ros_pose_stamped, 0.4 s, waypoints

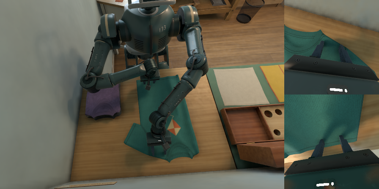R 267 -23 816, -17 0 -99, -2 -100 0, 50. L 684 -27 818, 59 -1 -80, -2 -100 -1, 48. Base. Camera 711 -88 1566, -43 1 -90, 11 99 -4
right_pose: {position: {x: 0.2671, y: -0.0231, z: 0.8156}, orientation: {x: -0.996, y: 0.008, z: 0.086, w: 0.001}}
right_gripper: {position: 0.0496}
left_pose: {position: {x: 0.6841, y: -0.0269, z: 0.8181}, orientation: {x: 0.950, y: -0.009, z: 0.312, w: 0.000}}
left_gripper: {position: 0.0485}
base: {forward: 0.0000, left: 0.0000, turn_left: 0.000}

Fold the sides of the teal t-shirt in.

right_pose: {position: {x: 0.2671, y: -0.0232, z: 0.8136}, orientation: {x: -0.996, y: 0.008, z: 0.087, w: 0.000}}
right_gripper: {position: 0.0498}
left_pose: {position: {x: 0.6849, y: -0.0261, z: 0.8149}, orientation: {x: 0.950, y: -0.009, z: 0.311, w: 0.001}}
base: {forward: -0.0002, left: 0.0000, turn_left: 0.000}
